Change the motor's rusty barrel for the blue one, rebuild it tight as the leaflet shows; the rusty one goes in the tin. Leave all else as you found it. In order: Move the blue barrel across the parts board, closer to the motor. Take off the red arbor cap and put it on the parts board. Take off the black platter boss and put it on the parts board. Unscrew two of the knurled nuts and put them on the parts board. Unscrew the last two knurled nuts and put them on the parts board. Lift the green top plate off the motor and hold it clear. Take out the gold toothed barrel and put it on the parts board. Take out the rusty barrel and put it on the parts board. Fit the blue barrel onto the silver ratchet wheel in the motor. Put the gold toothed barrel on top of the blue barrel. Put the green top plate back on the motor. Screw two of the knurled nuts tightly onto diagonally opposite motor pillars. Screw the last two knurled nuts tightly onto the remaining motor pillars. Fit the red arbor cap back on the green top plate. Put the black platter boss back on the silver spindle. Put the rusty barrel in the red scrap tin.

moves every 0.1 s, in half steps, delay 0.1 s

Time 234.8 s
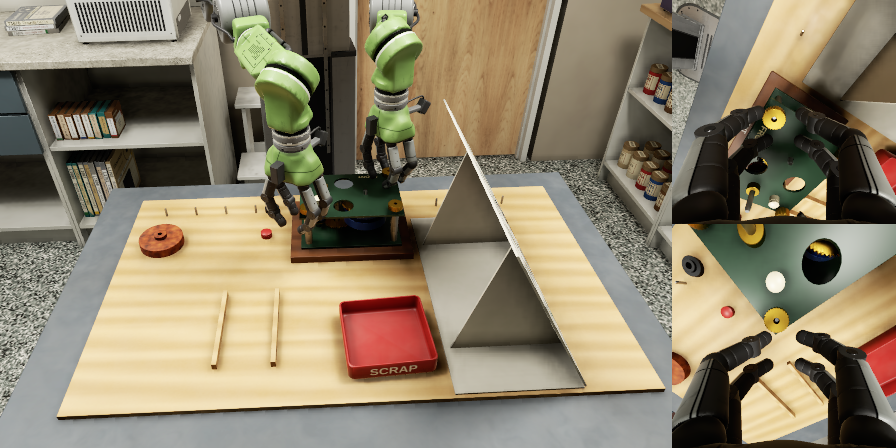C538 R486644444500600501586501448027t518478647i518521647m482520646r482479647e459579517 L526644478500600501555501416030t518520646i518474647m482479646r482521646e532591556

R481498542 L443498487i500502500
R449502493 L461502455
R447504452 L490502448t498492498
R482504443 L535500478t499494498
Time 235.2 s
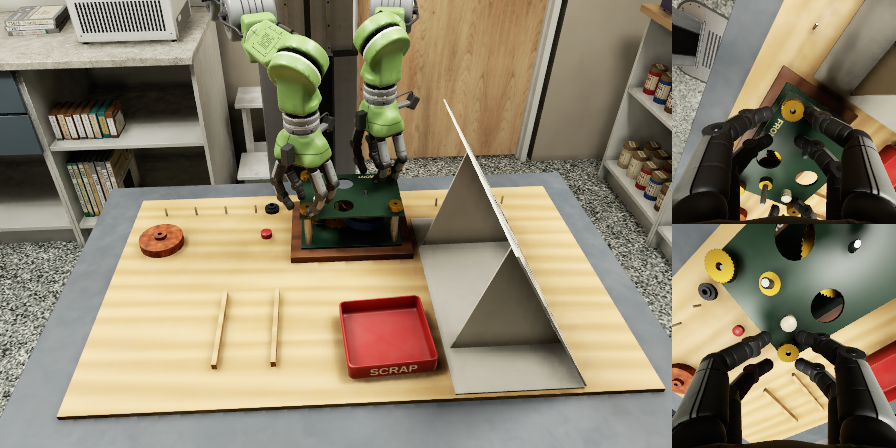C538 R486644452500600500586500449026t518479647i518521647m482520646r482479647e457582523 L520644478500600500555500416029t519525648i518480646m482479646r482521646e529590553

R521502465 L557498520t500499499
R550494513 L540498550t500501500
R553492554 L506498557t500501501i500512498
R519494563 L464498526
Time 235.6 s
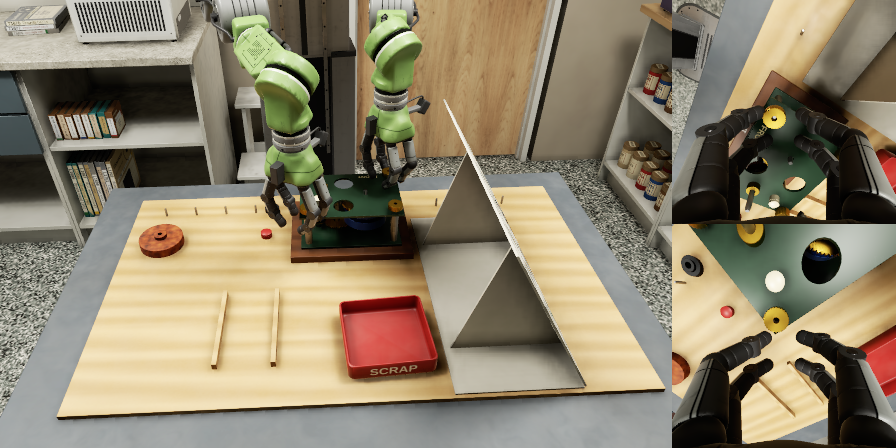C538 R484645443500600501585500448026t518479647i518521647m482520646r482479647e459579517 L525645477500600501555501416033t518520646i518470648m482479646r482521646e531591556

R481496544 L443498487i500502499
R449502493 L463500466i500499500
R447506452 L490502469t499491498i500499500
R476502454 L513500487t499492497
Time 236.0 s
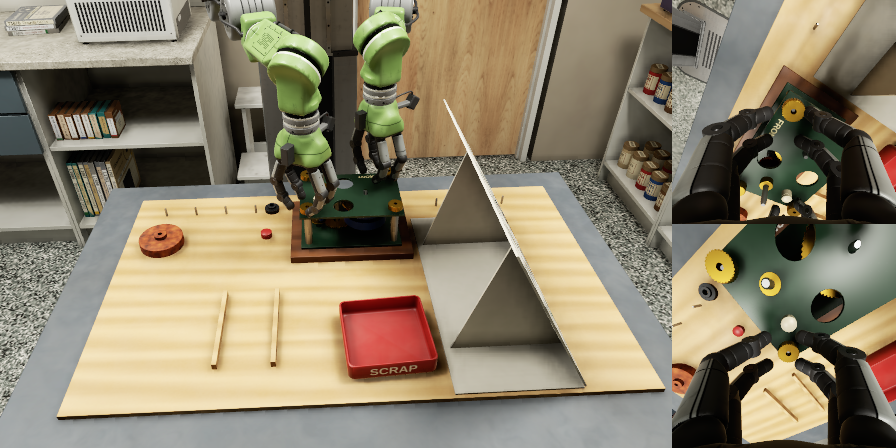C538 R486644452500600500586500449026t518479647i518521647m482520646r482479647e457582523 L520644479500600500555500416030t519527648i518480646m482479646r482521646e529590554

R508500482 L519498507t500498499
R526494511 L516496516
R521492526 Lt500502501
R512496521
